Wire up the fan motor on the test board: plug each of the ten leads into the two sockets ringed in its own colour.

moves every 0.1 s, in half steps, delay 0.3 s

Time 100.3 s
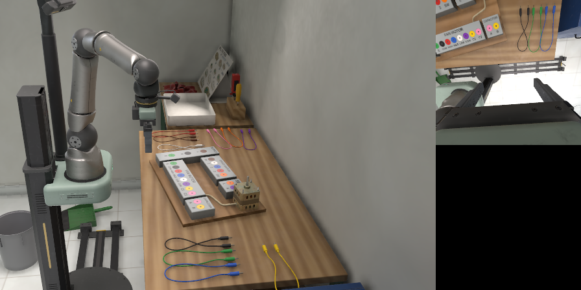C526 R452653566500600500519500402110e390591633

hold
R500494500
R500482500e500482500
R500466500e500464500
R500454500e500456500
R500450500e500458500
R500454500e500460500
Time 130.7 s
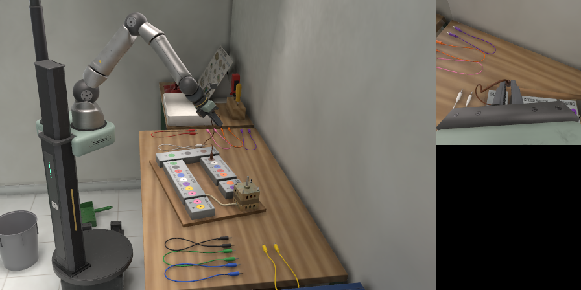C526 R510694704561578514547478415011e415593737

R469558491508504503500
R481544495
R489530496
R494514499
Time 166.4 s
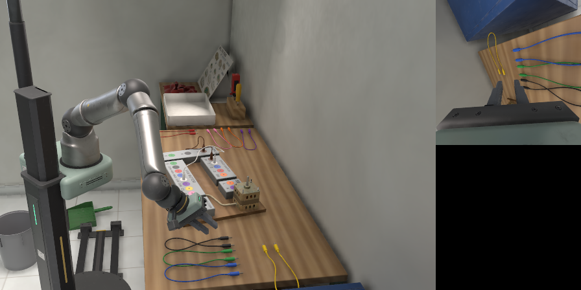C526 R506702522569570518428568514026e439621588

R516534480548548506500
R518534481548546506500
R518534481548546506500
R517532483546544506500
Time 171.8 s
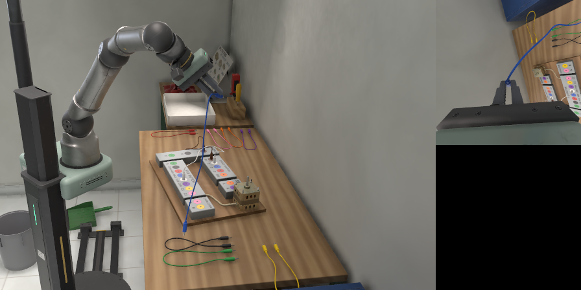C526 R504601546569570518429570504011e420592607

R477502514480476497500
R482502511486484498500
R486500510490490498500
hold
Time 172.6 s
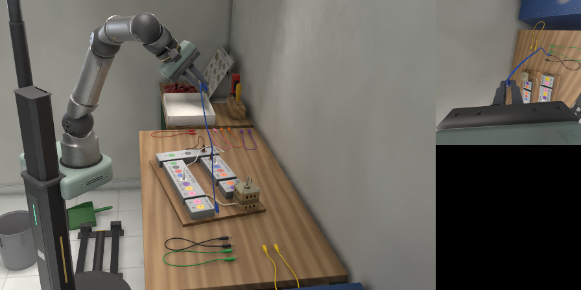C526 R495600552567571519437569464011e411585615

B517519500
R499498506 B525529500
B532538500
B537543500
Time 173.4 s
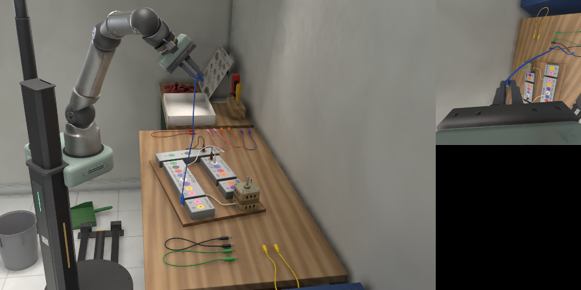C526 R491600578567571519437569465011e407585637

B525529500
B517519500
B508509500
hold
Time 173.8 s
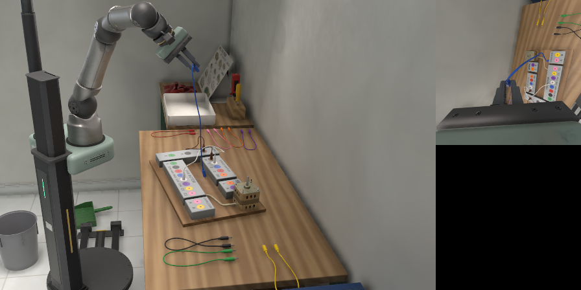C526 R487600601567571519437569465011e403585661

hold
hold
hold
hold
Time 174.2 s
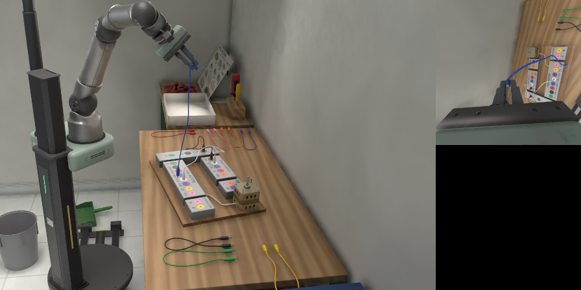C526 R486600606567571519437569465011e402585668

hold
hold
R503500509498498500500
R505500517496494499500
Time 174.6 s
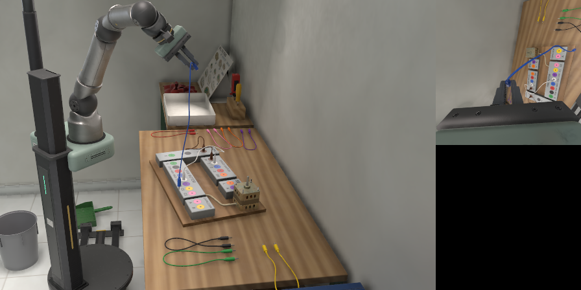C526 R486600606567571519437569465011e402585668

R510500524492490499500
R515502529488488498500
R523504541486484498500
R528504549482480497500
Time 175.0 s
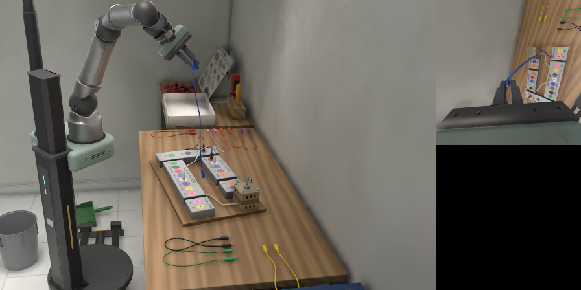C526 R487600608567572520438568461011e401585669

R533504556482478497500
R539504566483480495500
R546506575483480495500
R548506585482478497500
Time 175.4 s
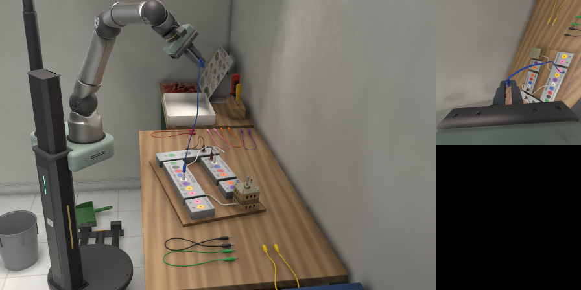C526 R491600616566572520445565448011e400583674

R555506593480478497500
R562506602481478495500
R566508613483478495500
R569510617483480495500
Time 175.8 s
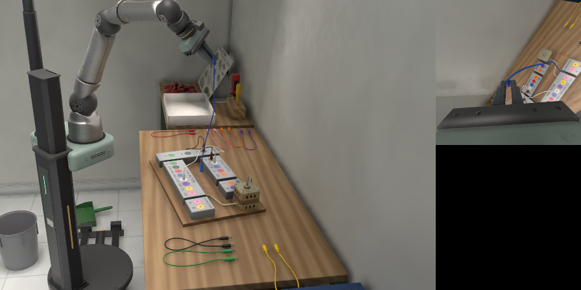C526 R503602635565573521458557429011e399581680

R571510620483478495500
R569508619483478495500
R566508613483478495500
R561508608483478495500
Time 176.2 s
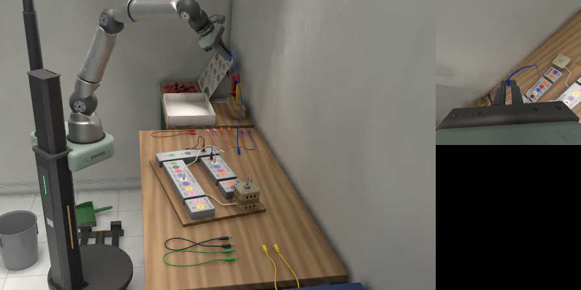C526 R518604660564574521473547416011e401581688

R554508601483478495500
R547506591483478495500
R539504582483478495500
R530506572485478495500
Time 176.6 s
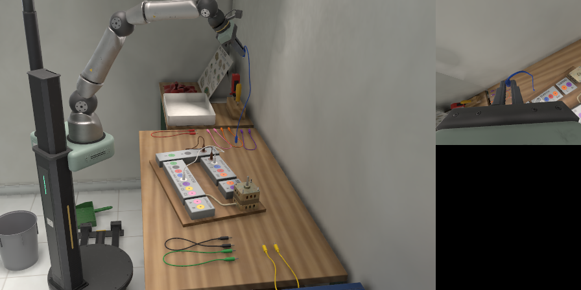C526 R530605682563575522488537408011e409585694

R524512561485478495500
R524520551483478495500
R525540541483478495500
R525564533485478495500
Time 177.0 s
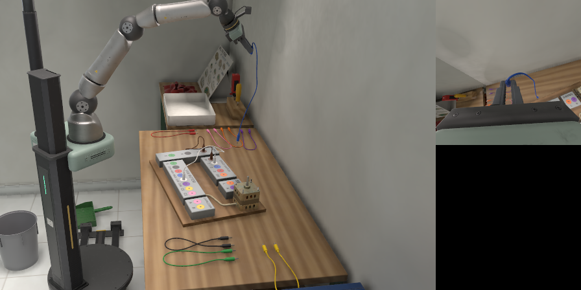C526 R539607701562575522505524403011e417590700

R524590524485478495500
R522610516485480495500e503506517
R515624507489484496500
R507628497490488496500
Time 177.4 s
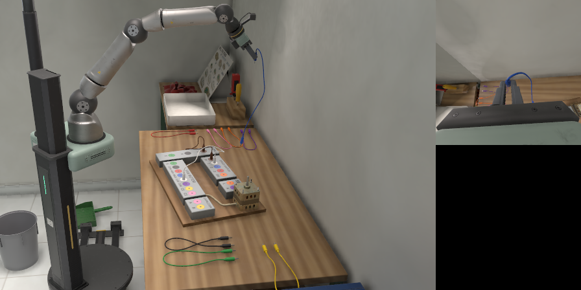C526 R545618711561576523524510404011e421593703

R496628487494492497500
R489626484498496500500
R479618470
R469610458
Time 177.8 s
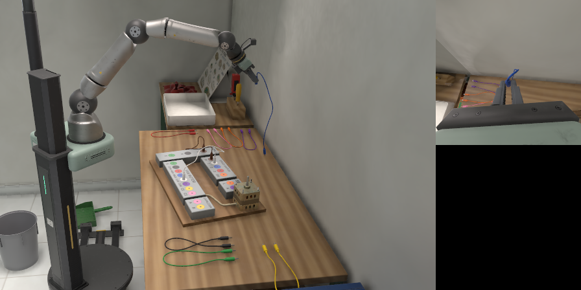C526 R548646712560576523536500407011e423594705

R455600444
R445590432
R438580422
R435574418
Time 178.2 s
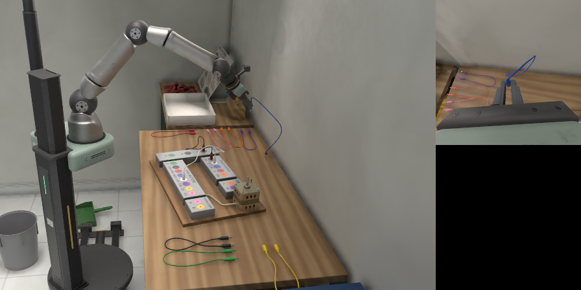C526 R544669706560576524537500407011e423594700

R431566415e483494434
R430560413
R433562415
R440566423
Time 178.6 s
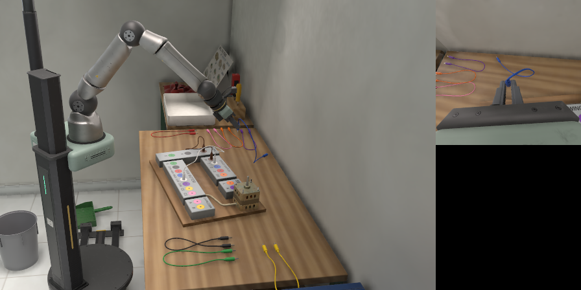C526 R529690687560576524536500407011e421592686

R452566439
R465560455
R480546474
R488532488
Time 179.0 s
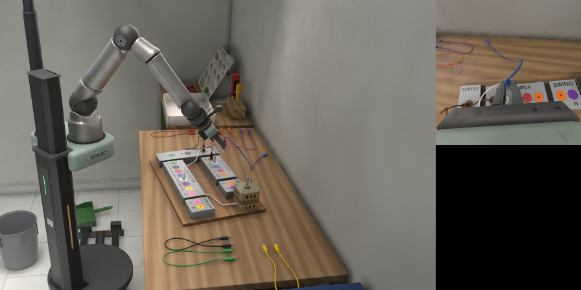C526 R515704670560576523536500407011e418593670

R495516495
hold
hold
hold
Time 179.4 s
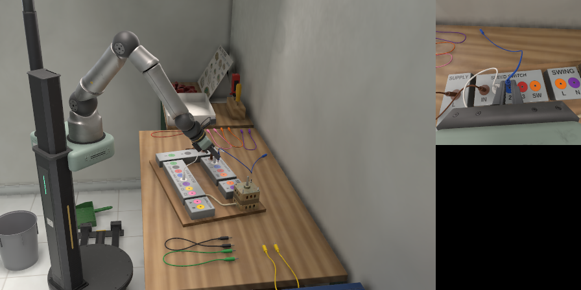C526 R510713665560577524537500407011e419598661

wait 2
R498514500
R498526500
R498528500
R500522500
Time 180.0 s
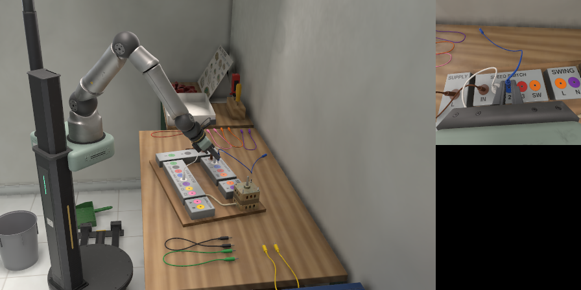C526 R510713664560577524537500407011e419598661

R500512500
hold
hold
R500512500
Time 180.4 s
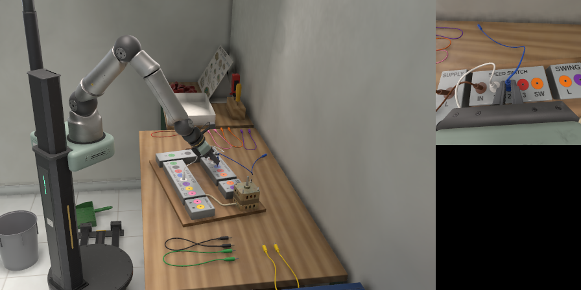C526 R510718664560577524537500407011e421601658

R500522500
R500526500
R500528500
R500522500
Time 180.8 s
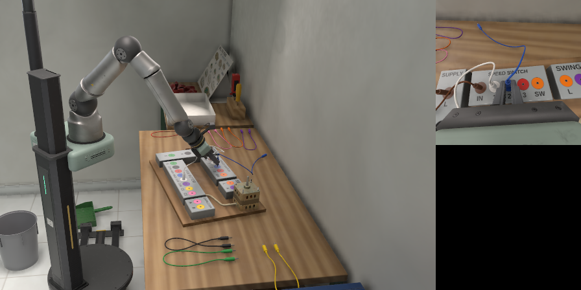C526 R510719664560576524537500407011e421602657

hold
R500508500
R500498500
R500496500
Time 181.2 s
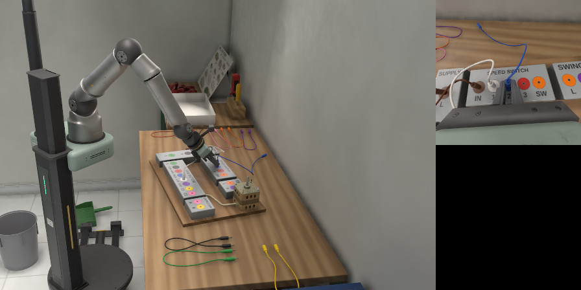C526 R510721664561575524537500407011e422603656

hold
hold
R500498500500500500512
hold
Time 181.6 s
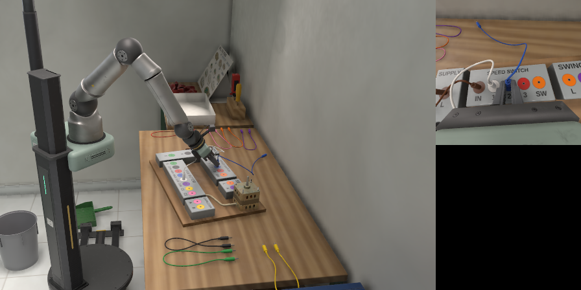C526 R510721664560577524537500407011e422603657

R498500500
R498500498
R492490497
R487476494
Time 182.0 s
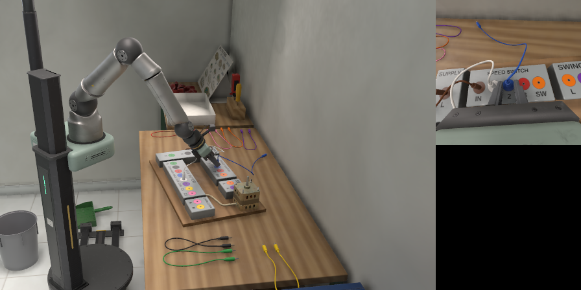C526 R510721664560577524537500407023e422602657

R479454492
R477436492
R481422495502504500500
R487418502508508503500
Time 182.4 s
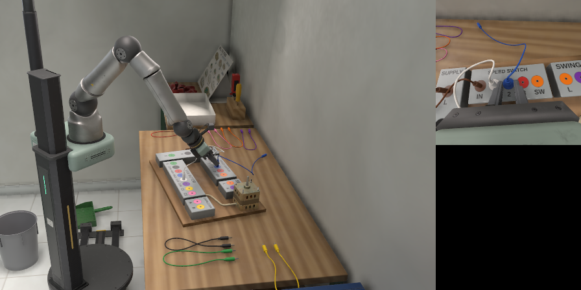C526 R508718664560577523537500407023e420600658

R504430513517516507500
R525448522525524508500
R541470533534534512500
R548488541542540517500
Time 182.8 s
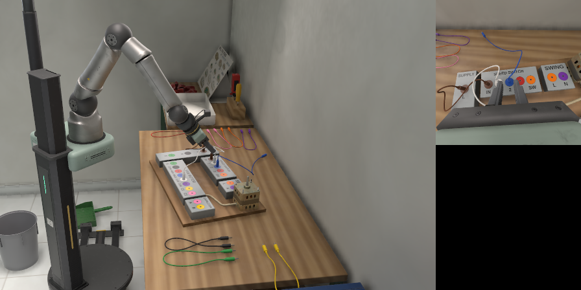C526 R504702663560577524534503406023e410590666

R553500546547544520500
R557504546547546520500
R557504546547548520500
R557504548549548523500
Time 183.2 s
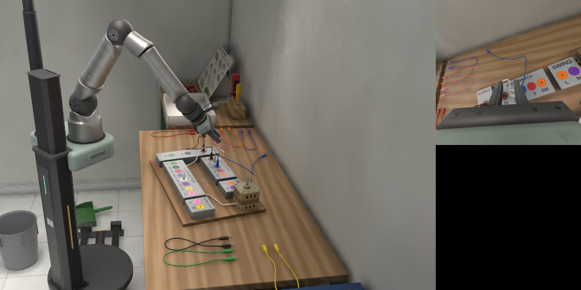C526 R512694670559576528509529405023e413589673

R555508548549546525500
R553512544547544524500
R551518543546544526500
R550526541546546528503
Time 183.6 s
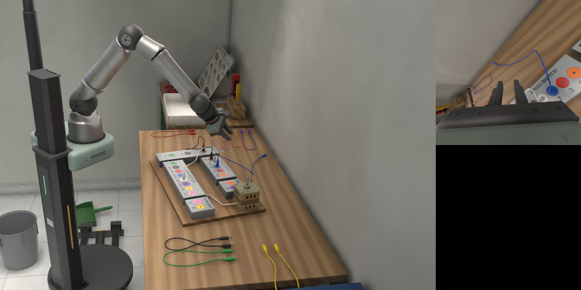C526 R524695680558574535470559425023e422595677

R547534543546544528500
R546538540546544528500
R546538538546544530500
R546538540543542532500
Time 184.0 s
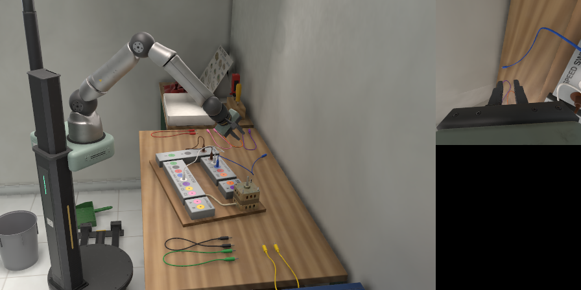C526 R536699690556572542437569465026e432603681

R544540538543542532500
R544540538545544532500
R544540538545542534500
R544538538541538533500
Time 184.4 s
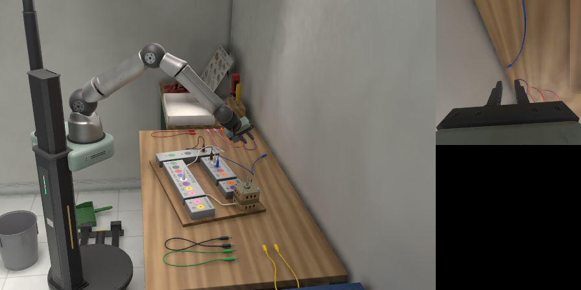C526 R545706698554570547419559506026e442615684

R539534533535534530500
R530528525530528525500
R521518518521520518500
R514510511512512510500
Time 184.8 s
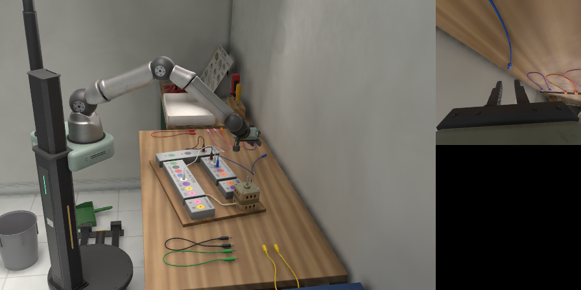C526 R556716708552566554417523551026e451628688

R507504507505506505500
R502502502
hold
hold
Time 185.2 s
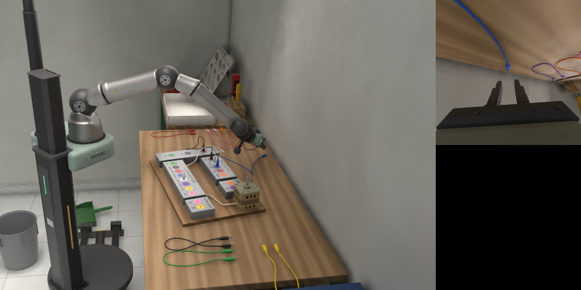C526 R561721712551565557424502565026e454637689

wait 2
R504508503
R509520508
R513536517
R517548521
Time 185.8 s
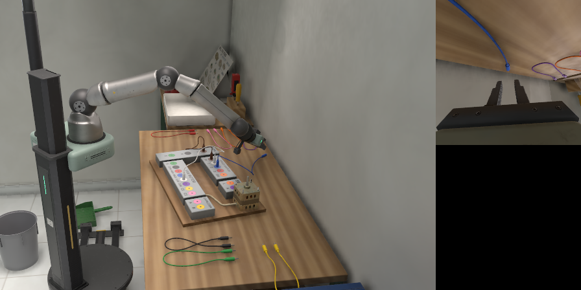C526 R562721712551564557425500567026e454637690

R517548519
R514542515
R508530510
R505518505
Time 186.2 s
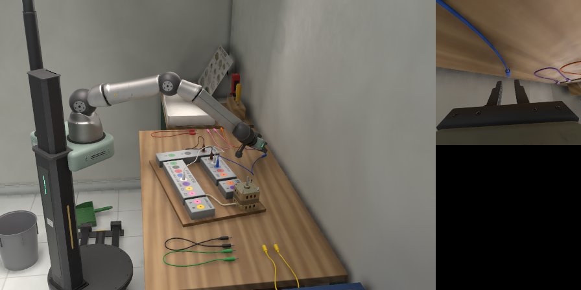C526 R564728715551565557425500566026e457645691

hold
hold
R502506502500500500474
hold
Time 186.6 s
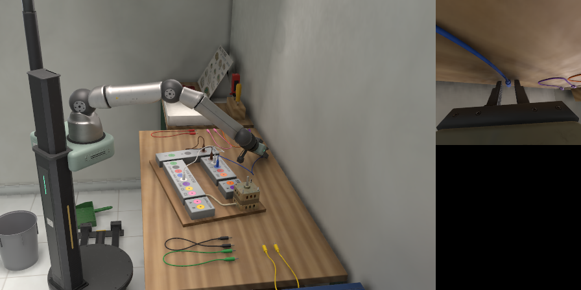C526 R566735718551564557425500566026e458652692

hold
hold
hold
hold
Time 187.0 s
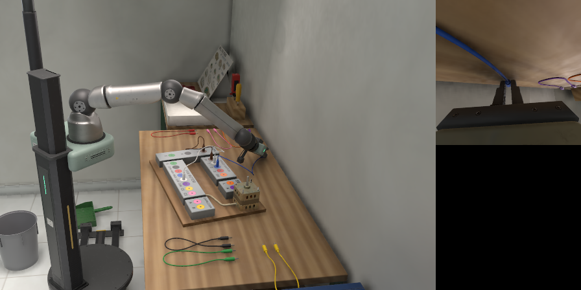C526 R566735718551564557425500566011e458652691

R502494502
R498480502498500500500
R487458502495496495500
R473444501491490492500
R453436502484484487500
R435432503475478479500
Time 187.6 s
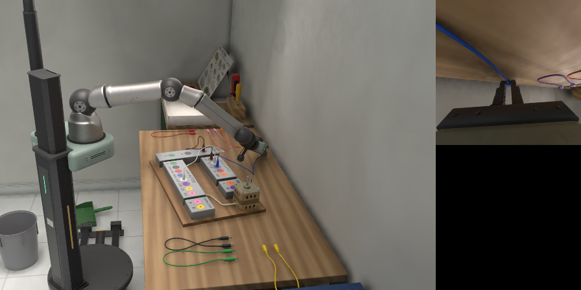C526 R566732718551564557425502566011e458650692

R416432506470472475500
R404438506466468474500
R399442507462464471500e428394504
R397442509462464471500
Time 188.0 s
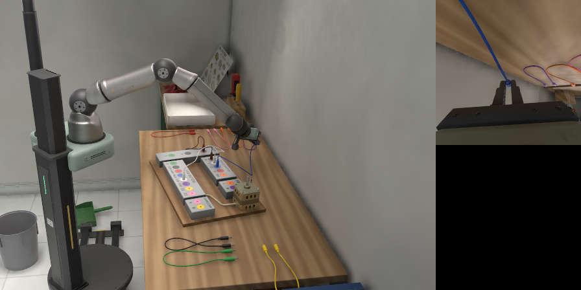C526 R554717719552566554418521554011e451630692

R397444509462464473500
R397444507462462475500
R398446503460462475500
R399452495460462475500
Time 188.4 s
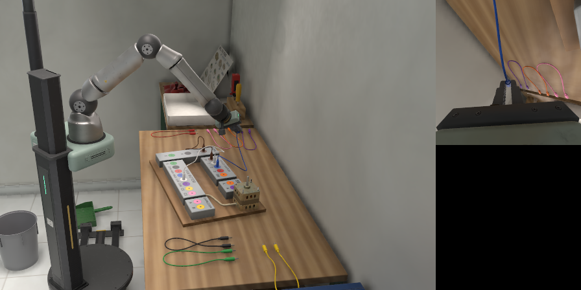C526 R532704720554569549416550522011e436606692

R401462483462462475500
R404472467461460477500
R407484450461460477500
R411492438461462479500
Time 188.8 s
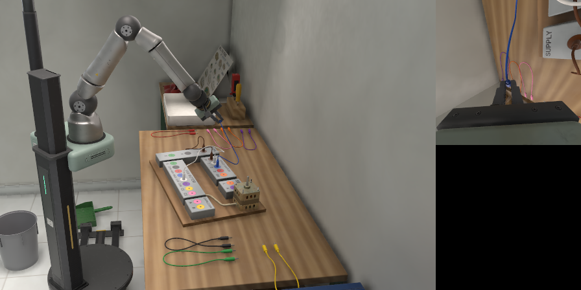C526 R512694720555571544426565486011e416589692

R415496429461462479500
R418498425461460479500
R422500420461460481500
R434502414460460483500
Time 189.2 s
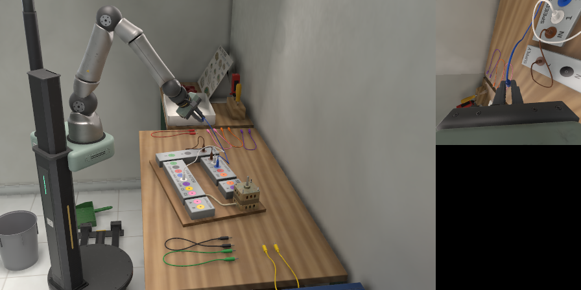C526 R489689708556574538451566443011e398580691

R451506406460460483500
R469510397460460483500
R488514390458458483500
R503516387460460485500
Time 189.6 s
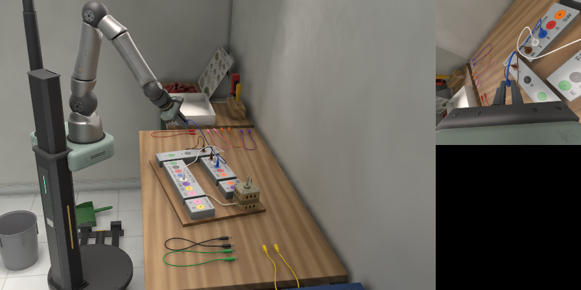C526 R473689690556576532483549415011e385576689

R509524390462462487500
R508532396466466488500
R507546410473472489500
R505558424479480492500
